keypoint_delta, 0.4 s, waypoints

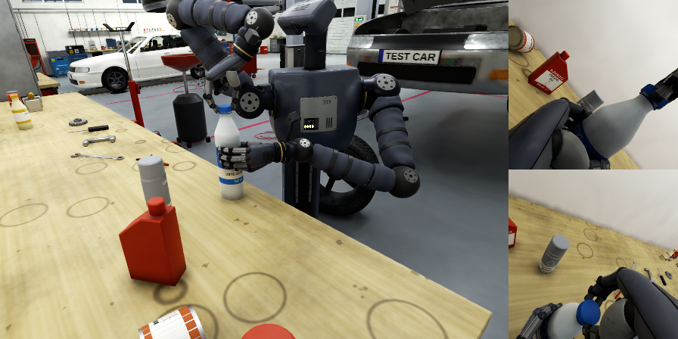R -91 180 796, 0 100 0, -100 0 0, 26, tips 10 23 124, 25 65 125, 6 65 124, -10 41 57, -21 40 52. L -93 298 797, -94 -5 35, 35 5 94, 50, tips 15 -15 124, 22 -80 125, 4 -79 125, -13 -79 122, -26 -85 110. Camera 456, -2 42 91, 100 5 0

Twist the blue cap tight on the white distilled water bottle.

R500500500486499500516499500t515538484i495478491m499482491r499501499l500501499 L500501501494497485504498511t503461488i499524495m500513497r500507499l499497499
